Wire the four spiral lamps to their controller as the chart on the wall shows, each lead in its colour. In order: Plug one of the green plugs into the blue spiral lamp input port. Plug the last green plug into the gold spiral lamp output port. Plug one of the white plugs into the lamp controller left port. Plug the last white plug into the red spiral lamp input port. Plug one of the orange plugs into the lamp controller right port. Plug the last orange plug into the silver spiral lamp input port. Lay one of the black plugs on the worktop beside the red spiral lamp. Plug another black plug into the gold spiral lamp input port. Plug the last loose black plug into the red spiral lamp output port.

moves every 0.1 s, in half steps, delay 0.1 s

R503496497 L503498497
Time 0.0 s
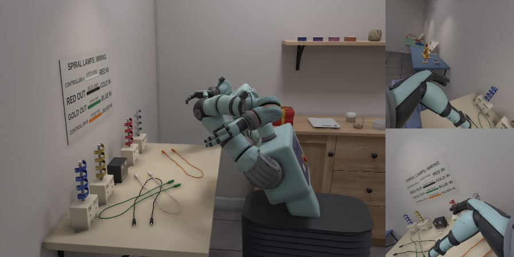C517 R502597685475533409403496525080t513490603i518589604m503590605e573645739 L511590527416547528530495595081t513510603i518411604m503411605e509583588

hold
R503494497e506492500 L503496497
R503490497e513484502 L503492497
R503486497e513480502 L504488496
R503486497e513480502 L504488496e500498506
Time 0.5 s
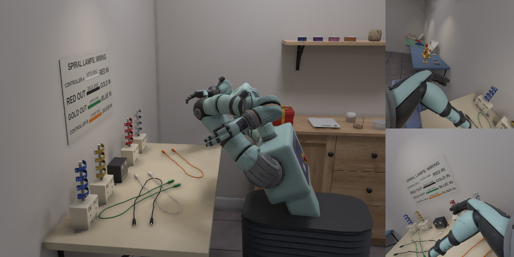C517 R502596685475532409403496525080t513490603i518589604m503590605e575643739 L511589527416547528530496595081t513510603i518411604m503411605e510582588

R503484497e514478500 L501484496e500496506
R503480497501500501500e514474500 L503482497501500501500e500494506
R503478497e513472499 L503482497e500494506
R503478497e514472497 L501478499e492496497
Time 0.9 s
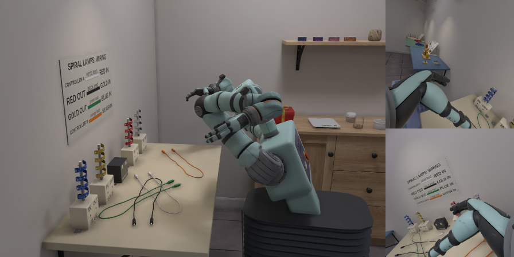C517 R502593685475533409403495525080t513490603i518589604m503590605e578638739 L512586527416547529530495595081t513510603i518411604m503411605e511580588

R500476497e514468497 L500472500501502501500e471502476
R501474496e513466496 L506470494501500501500e472496466
R501474496e513466496 L516466487500498503500e495478480
R503470497e513464496 L524458490501500504500e513464493
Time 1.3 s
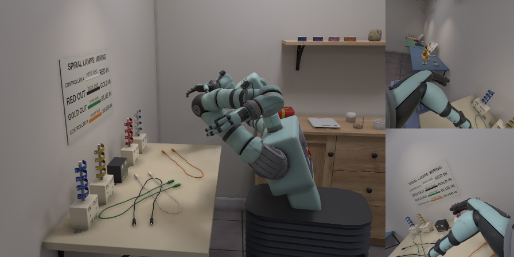C517 R502588685475533409403495525080t513490603i518589604m503590605e581631739 L512581527416546529530495595081t513510603i518411604m503411605e507577584

R504470499e511464497 L527456493501502504500e518462496
R503470500e511462497 L524454490501500507500e520460497
R499470499e511462494 L523456489503500506500e520458497
R500468497e511462494 L524456490503500506500e520456497
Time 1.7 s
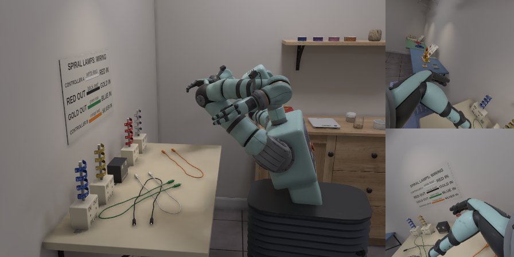C517 R503582685475533409403495525080t513490603i518589604m503590605e585622738 L517571525414542529530496595081t513510603i518411604m503411605e512567582

R503470497e510464496 L526456492501500507500e520460497
R503470497e510464496 L526456492500500506500e520460497
R500470497e507464496 L523456492501500504500e518460496
R500470497e507464496 L521456490501500504500e518460496
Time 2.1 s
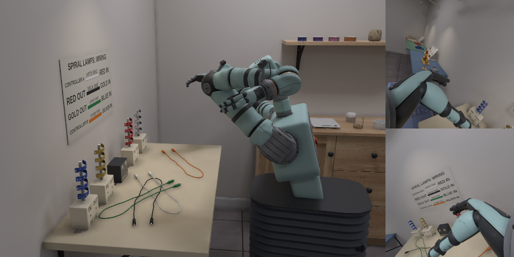C517 R503575685475533409403495525080t513490603i518589604m503590605e587614737 L522562524412538529530496595081t513510603i518411604m503411605e517556580

R500472497e507466496 L521460490501500504500e517464497
R501472499e507466496 L520462492503500506500e517466497
R501474499e507470496 L520464492e514468497
R500476497e504472496 L518468493501500504500e514470497
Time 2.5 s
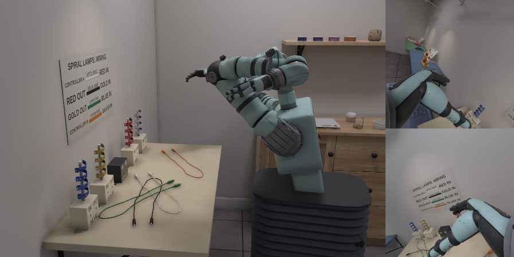C517 R502569685475533409403495525080t513490603i518589604m503590605e589606736 L527552523411534530530496595081t513510603i518411604m503411605e521547579

R501476496e504472496 L517470492501500504500e513472499
R501478496e504476499 L516472493e511476500
R501482499e503478497 L514474494500500503500e508480500
R501482499e503480497 L511478494e507484499
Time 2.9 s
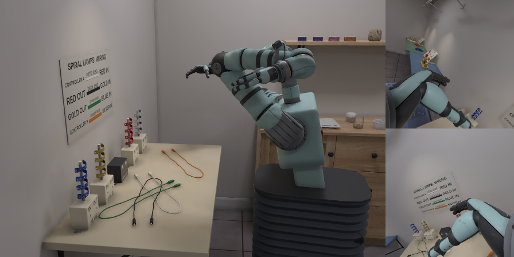C517 R502565685475533409403495525080t513490603i518589604m503590605e591600735 L530546522410532530531496595081t513510603i518411604m503411605e525540578

R500484497e501484499 L510482493500500503500e506486500
R500488497e501486499 L509486494e506490500
R501490496e501490499 L507488496501500501500e503492500
R503492497e503492500 L506490497
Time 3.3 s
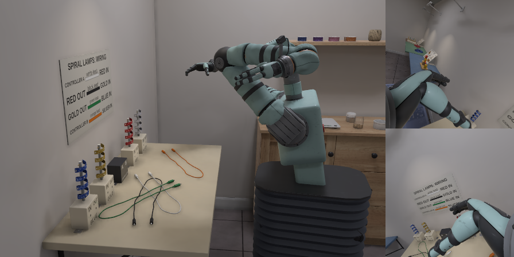C517 R502562685475533409403495525080t513490603i518589604m503590605e592596735 L532542521410531530531496595081t513510603i518411604m503411605e527536577

L504494496
R501496499
hold
R501496496499500499500
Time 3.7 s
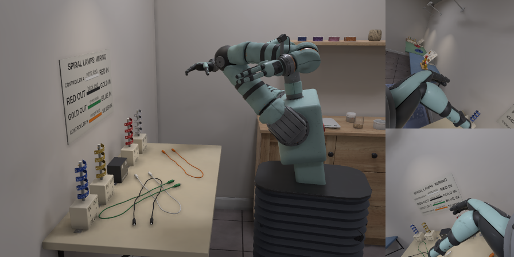C517 R502562685475533409403495525080t513490603i518589604m503590605e592595735 L533541521410530530531496595081t513510603i518411604m503411605e527535577

hold
hold
B497506503
B493518509
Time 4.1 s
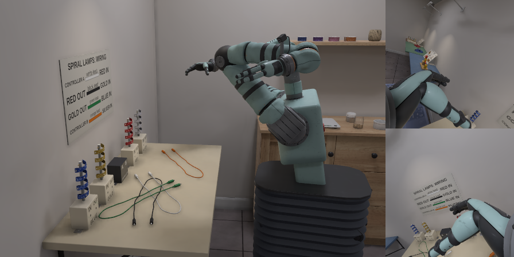C517 R502562685475532409403496525080t513490603i518589604m503590605e592594735 L533541521410530530531496595081t513510603i518411604m503411605e527535577

B487531515
B482542521
B479550525
B478554526
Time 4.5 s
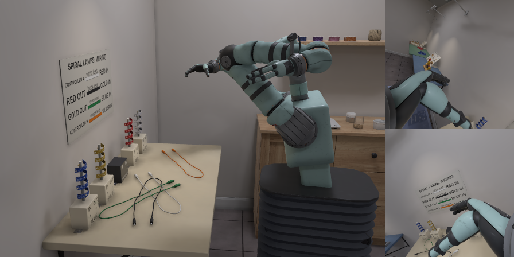C517 R502562669479531407402496521080t513490603i518589604m503590605e587594721 L540540507408530526526497596081t513510603i518411604m503411605e530535558

B478554526
B479549524
B481542521
B485532516
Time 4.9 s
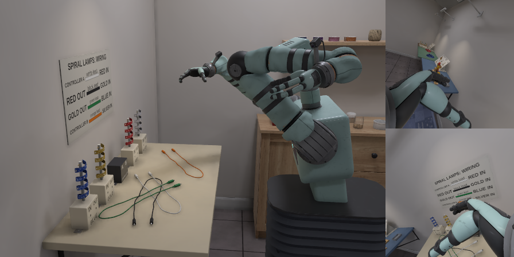C517 R497562631486533407401497513080t513490603i518589604m503590605e582595694 L547542472407531519519495598081t513510603i518411604m503411605e537535529

B491520510
R494502506500500500500 B496509505
hold
hold
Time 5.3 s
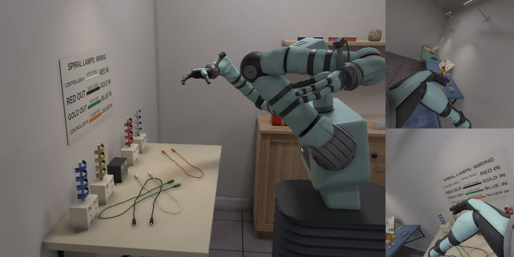C517 R499562617489533406401496510080t513490603i518589604m503590605e580595682 L555542460406530516515496599081t513510603i518411604m503411605e541535516

hold
hold
R507492490
L501500493
